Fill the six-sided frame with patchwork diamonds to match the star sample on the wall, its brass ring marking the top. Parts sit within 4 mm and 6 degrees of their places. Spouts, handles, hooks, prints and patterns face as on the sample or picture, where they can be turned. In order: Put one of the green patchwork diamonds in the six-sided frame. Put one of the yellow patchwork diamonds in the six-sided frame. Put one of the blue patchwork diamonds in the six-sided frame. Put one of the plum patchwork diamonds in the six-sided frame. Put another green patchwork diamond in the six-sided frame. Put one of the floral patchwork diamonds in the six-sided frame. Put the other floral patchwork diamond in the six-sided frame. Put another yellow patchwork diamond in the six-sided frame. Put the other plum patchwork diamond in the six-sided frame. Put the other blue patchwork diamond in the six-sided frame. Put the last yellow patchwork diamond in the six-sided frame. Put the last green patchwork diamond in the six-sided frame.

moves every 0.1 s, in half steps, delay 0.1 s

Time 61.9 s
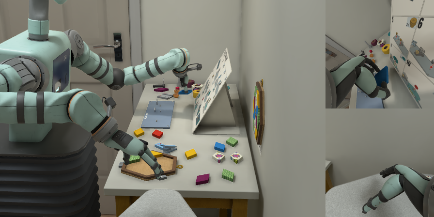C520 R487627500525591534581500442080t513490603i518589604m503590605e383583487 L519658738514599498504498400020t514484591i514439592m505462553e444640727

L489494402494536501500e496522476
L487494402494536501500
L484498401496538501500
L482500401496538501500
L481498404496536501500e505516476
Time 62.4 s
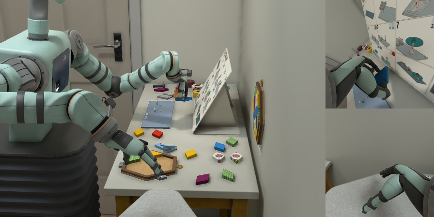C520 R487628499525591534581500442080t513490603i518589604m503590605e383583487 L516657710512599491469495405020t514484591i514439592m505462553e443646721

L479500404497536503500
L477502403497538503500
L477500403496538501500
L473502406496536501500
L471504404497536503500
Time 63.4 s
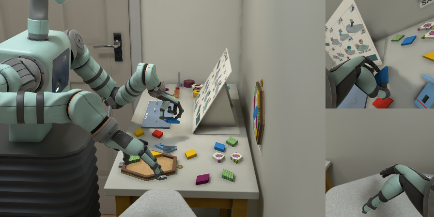C520 R487628499525591534581500441080t513490603i518589604m503590605e383583487 L502660655499599483415490449020t514484591i514439592m505462553e447653704

L459508407497536503500
L459510407497536503500
L459510407499536502500
L457510407499536502500
L458514409499536504500e521490460
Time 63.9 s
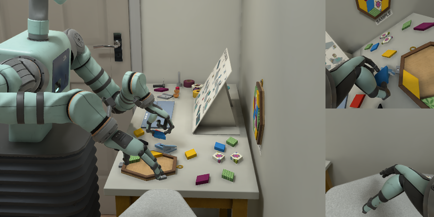C520 R487628499525591534581500441080t513490603i518589604m503590605e383583487 L491663629491598484403488481020t514484591i514439592m505462553e451654693

L463516423499532504500
L469518440499524502500
L478520460496516501500
L487516479498510500500
L494508493
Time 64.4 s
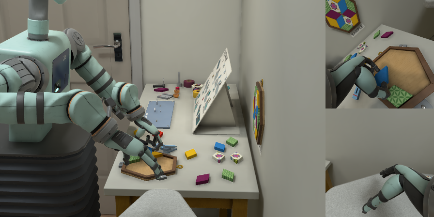C520 R487628499525591534581500442080t513490603i518589604m503590605e383583487 L482669609484598487401485507020t514484591i514439592m505462553e454652684

L498500500498500500500
hold
hold
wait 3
L499498504
hold
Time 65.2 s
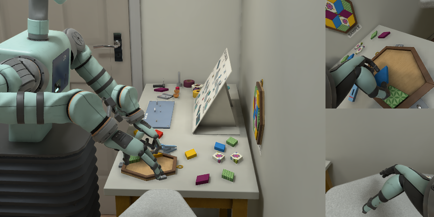C520 R487628499525591534581500442080t513490603i518589604m503590605e383583487 L482670608484598487402485509020t514484591i514439592m505462553e454652684

hold
hold
L497502503495498497500
L497506503491496496500
L499508502493498498500
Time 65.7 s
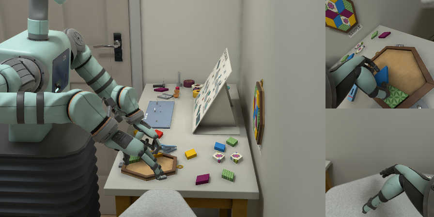C520 R487628499525591534581500442080t513490603i518589604m503590605e383583487 L481671608485598484401487508020t514484591i514439592m505462553e453653685

L499510502498500499500
L497510503
L499508502
L497506505
L496504507
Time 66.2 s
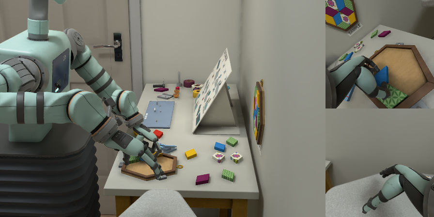C520 R487628499525591534581500442080t513490603i518589604m503590605e383583487 L481674608486597482401488508020t514484591i514439592m505462553e452653688

hold
L497500503
hold
L499498502t500495498i500505499
hold
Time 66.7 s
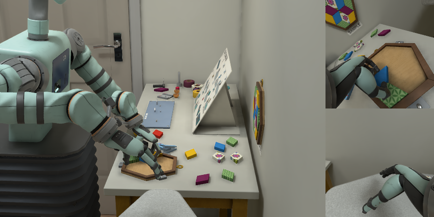C520 R487628499525591534581500442080t513490603i518589604m503590605e383583487 L481675609486598482401488508020t514484591i514439592m505462553e452653689

hold
L497498503t500498499i500503499
L497496503t500501500i501500500
Li500499499
Lt500503500
